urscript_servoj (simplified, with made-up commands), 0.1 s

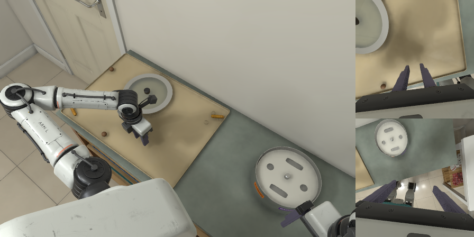R joints 119 31 -79 88 -64 115 -114, 416 -144 1155, 0 0 -100, 0 -100 0, 128. L joints 64 115 -75 137 90 -75 41, 234 437 868, 3 1 -100, 31 -95 0, 36. Torso joints 317. Base. Camera 155 -80 1808, 22 48 -85, 89 -46 -3
right: servoj([2.0739, 0.5333, -1.3734, 1.5360, -1.1101, 2.0106, -1.9889])
right: rq_move(0)
left: servoj([1.1252, 2.0085, -1.3083, 2.3893, 1.5675, -1.3118, 0.7231])
left: rq_move(183)
set_torso([0.317])
set_base([0.000, 0.000, 0.0000])

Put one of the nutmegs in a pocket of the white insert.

right: servoj([2.0737, 0.5332, -1.3741, 1.5366, -1.1113, 2.0102, -1.9888])
left: servoj([1.1241, 2.1658, -1.3960, 2.3519, 1.5922, -1.2436, 0.6083])
set_base([0.000, 0.000, 0.0005])
